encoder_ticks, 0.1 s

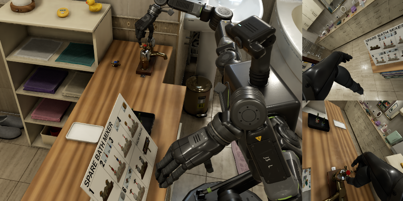R joints 68 106 -51 79 125 -76 -51, 345 -618 980, 1 0 -100, 89 45 0, 23, tips 15 21 125, 15 73 126, 7 44 74, -10 40 66, -21 39 59. L joints 129 66 -60 93 89 -115 27, 406 393 1215, 0 0 -100, -100 0 0, 96, tips 15 12 123, 21 -106 124, 4 -106 125, -13 -107 122, -28 -104 102. Torso joints 196. Base. Camera 579 870 1838, -14 -76 -64, -99 16 2
2820,3254,1466,2952,3466,1181,1469,23,15,21,125,15,73,126,7,44,74,-10,40,66,-21,39,59,3518,2794,1370,3109,3058,740,2352,96,15,12,123,21,-106,124,4,-106,125,-13,-107,122,-28,-104,102,196,0,0,2048

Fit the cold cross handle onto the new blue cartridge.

2804,3212,1544,2910,3417,1134,1510,23,15,20,125,15,73,126,7,44,74,-10,41,66,-21,39,59,3518,2794,1370,3109,3058,740,2353,96,15,12,123,21,-106,124,4,-106,125,-13,-107,122,-28,-104,102,196,0,0,2048
